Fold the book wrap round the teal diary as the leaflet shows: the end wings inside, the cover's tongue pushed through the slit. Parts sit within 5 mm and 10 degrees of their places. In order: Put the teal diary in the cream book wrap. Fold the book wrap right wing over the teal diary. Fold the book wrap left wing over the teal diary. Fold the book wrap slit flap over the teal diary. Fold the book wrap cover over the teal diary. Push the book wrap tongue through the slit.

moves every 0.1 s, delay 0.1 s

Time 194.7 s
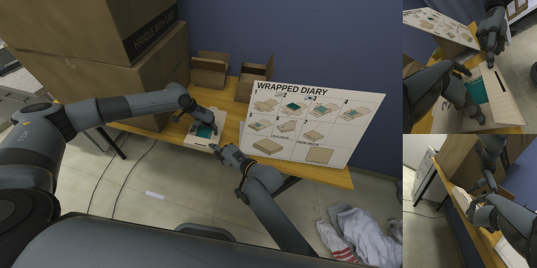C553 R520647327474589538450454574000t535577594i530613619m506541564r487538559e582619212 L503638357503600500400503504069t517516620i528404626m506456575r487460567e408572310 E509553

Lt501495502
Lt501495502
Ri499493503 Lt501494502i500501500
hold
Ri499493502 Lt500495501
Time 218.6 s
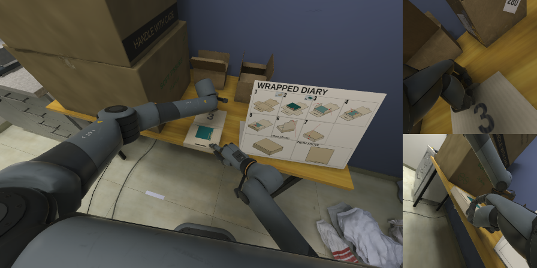C553 R520647327474589538450454574000t535577594i530610620m506541564r487538559e581619212 L513647404500600500473500404000t517465608i524451609m506456569r487460561e444581317 E509553

Lm500500497r500499497
L500501501
Ri499492502 Lm500500497r500499498
L500499501502500500500e496497501
L499494500505500499500
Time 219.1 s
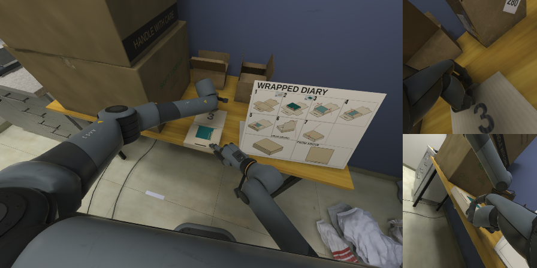C553 R520647327474589538450454574000t535577594i530610621m506541564r487538559e581619212 L514647404500600501473501404000t517465608i524451609m506456565r487459558e444581317 E509553

L499488499510501497500m500499499r500499499
L498482497516501495500
L498477495519500494500
Ri499492503 L498474492521500494500
L497473490522500493500
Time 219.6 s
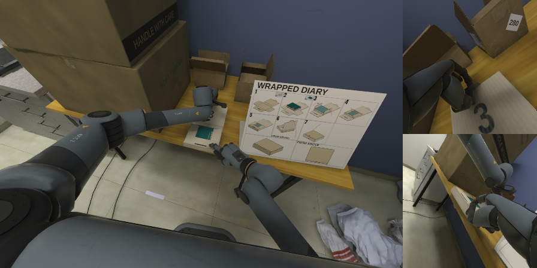C553 R520647327474589538451454574000t535577594i530610620m506541564r487538559e581619212 L513637403507596527474528408000t517465608i524451609m506455563r486458557e433583315 E509553

L496472487523501493500
L495473483524501493500e477517481
L494474479524500492500e478516480
L493477476524500492500e480516479
L492479473523501493500e482513480
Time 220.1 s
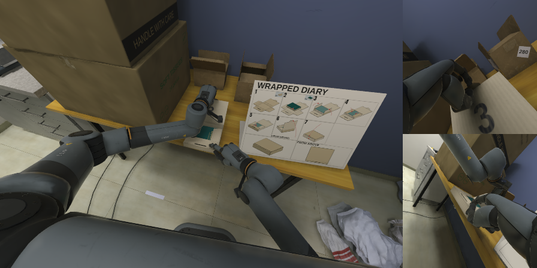C553 R520646327474589538451454574000t535577594i530610620m506541564r487538559e581619211 L511621394518573565480568429000t517465608i524451609m506455563r486458557e419592305 E509553

L492482472521501494500e484509482
L492486473518500495500e487507485
L493491476515500496500e490505489
L494495482512501497500
L496498489508501498500
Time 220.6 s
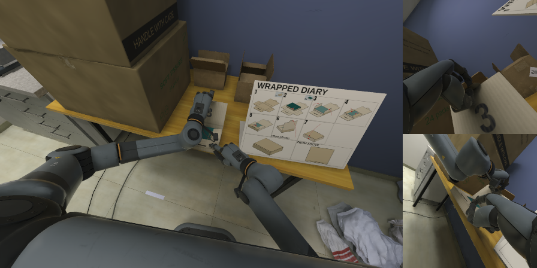C553 R520647327474589538451454574000t535577594i530610620m506541564r487538559e581619211 L507612380524545586487589457000t517465608i524451609m506455563r486458557e411597296 E509553

L498500495503500499500
hold
hold
Ri499491503 Lr500499500
Lt500495501i500501503
Lt499509511i501482515m500501503r500500501
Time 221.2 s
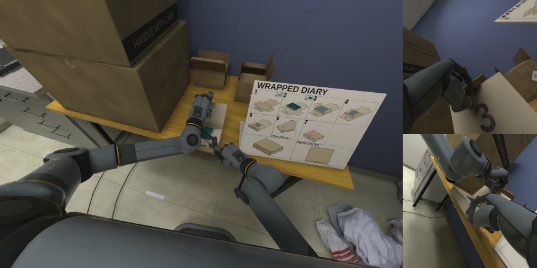C553 R520647327475589538451454574000t535577594i530610620m506541564r487538559e581619211 L506612378525541588489591461000t517465608i524451609m506455563r486457557e410598295 E509553

Lt497530516i503460517m500500506r500502504
Lt498544511i504454510m500502508r500500506
Lt502534505i504462500m500501508r500502507
Lt502522499m500500506r500501507
Lt502510498r500501504
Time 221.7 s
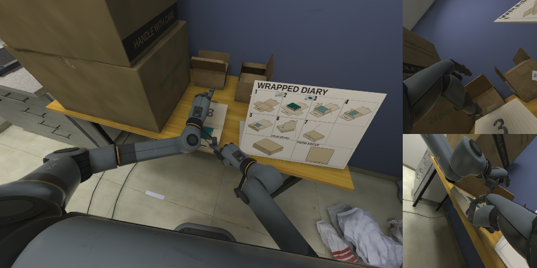C553 R520647327475589538451454574000t535577594i530610621m506541564r487538559e581619211 L506612378525541588488591461061t516506624i529399625m506457573r487459564e410598295 E509553

Lr500500502
L501500503499500501500
L504499511495502504500
L508496520489504509500
L512494532483507515500e503477521
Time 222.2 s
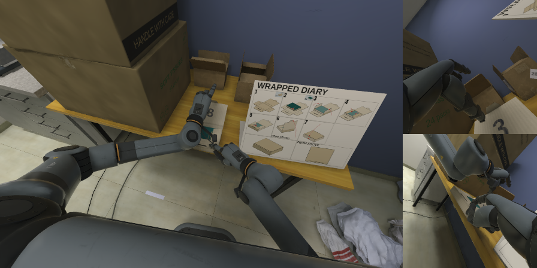C553 R520647327475589538451454574000t535577594i530610621m506541564r487538559e581619211 L507612382525547585483588456071t517513622i529395624m506456575r487459567e410597296 E509553

L516493541478510519500e508464532
L518495544477510519500e516455538
L518500543478510517500e524450538
L518508544479509514500e535452535
L517517543480508512500e545456530
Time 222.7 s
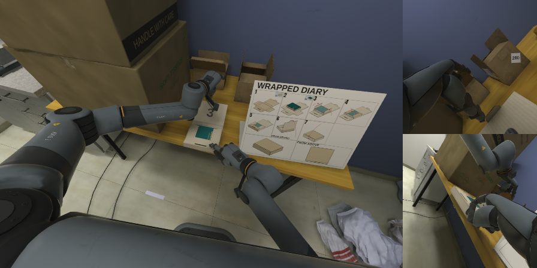C553 R520647327475589538451454574000t535577594i530610621m506541564r487538559e581619211 L516612403517582555450555433071t517513622i529395624m506456575r487459567e418578312 E509553

L513526537482505509500e550466522
L509532529484503506500e552473514
L505530519487501505500e547482508
L502524512489499504500e541490503
L501523507489499504500e539499499
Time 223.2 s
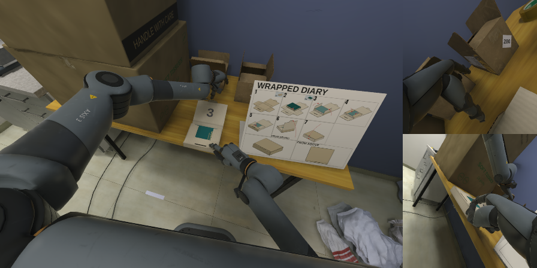C553 R520647327475589538451454574000t535577594i530610621m506541564r487538559e581619211 L521627418508596527439526425071t517513622i529395624m506456575r487459567e444561323 E509553

Ri499491503 L502519504491500504500
L502516501492500503500
L499507495
L496499488
L494490487e475477506
